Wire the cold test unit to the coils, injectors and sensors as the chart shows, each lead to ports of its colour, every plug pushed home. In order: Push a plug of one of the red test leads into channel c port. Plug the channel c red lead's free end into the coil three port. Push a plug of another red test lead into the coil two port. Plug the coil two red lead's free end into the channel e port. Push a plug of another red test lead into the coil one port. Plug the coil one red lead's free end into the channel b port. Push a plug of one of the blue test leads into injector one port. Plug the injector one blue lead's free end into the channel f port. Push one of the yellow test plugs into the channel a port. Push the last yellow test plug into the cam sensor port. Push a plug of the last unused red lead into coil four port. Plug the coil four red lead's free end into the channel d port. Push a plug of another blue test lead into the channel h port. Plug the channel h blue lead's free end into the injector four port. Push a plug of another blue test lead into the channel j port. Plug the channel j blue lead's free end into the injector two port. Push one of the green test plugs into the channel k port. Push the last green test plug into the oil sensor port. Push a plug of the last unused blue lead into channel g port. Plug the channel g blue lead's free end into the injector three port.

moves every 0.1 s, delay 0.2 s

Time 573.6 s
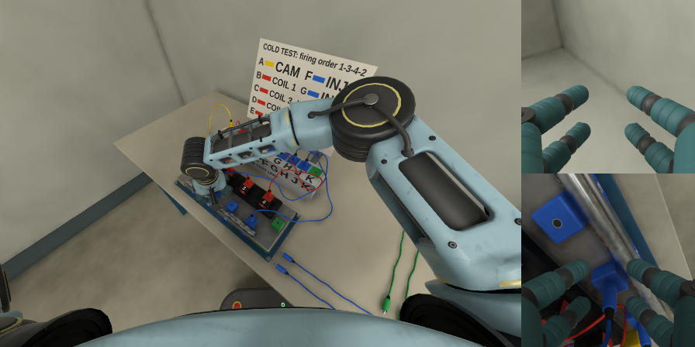C552 R463619327491597521407500464030t519477631i519523631m481523631r481476631e538536306 L393488344512425565547562563030t519523631i519476631m481476631r481523631e381585256 E498552

R521462477
R521462477
R522461477
R518467481e518478493
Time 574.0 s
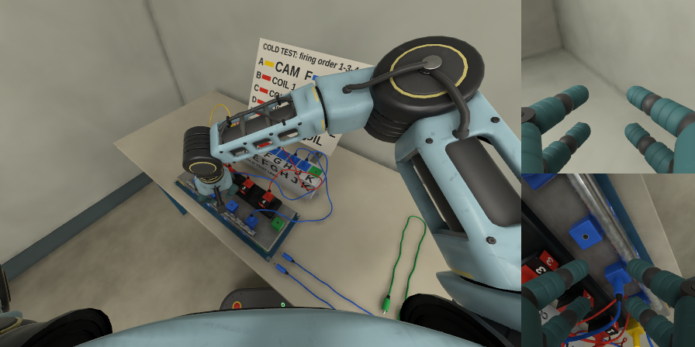C552 R469607320491597522407499464030t519477631i519523631m481523631r481476631e546526305 L393488344512425565547562563030t519523631i519476631m481476631r481523631e381585256 E498552

R512479487e510486495
hold
R502497497
hold
